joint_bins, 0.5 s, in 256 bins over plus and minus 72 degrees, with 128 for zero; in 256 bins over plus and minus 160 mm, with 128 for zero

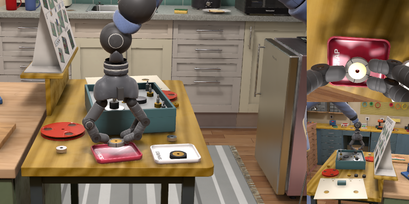R joints 125 -10 -121 93 -51 32 -14, 668 266 39, 0 0 -100, -88 -48 0, 33, tips 0 -30 159, 15 25 160, -15 25 160. Torso joints 548. Base. Camera 355 1443 512, 18 -94 -29, -98 -19 2

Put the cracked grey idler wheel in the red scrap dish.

126 128 127 128 128 126 128 30 128 129 128 128 127 128 128 128 128 128 128 128 128
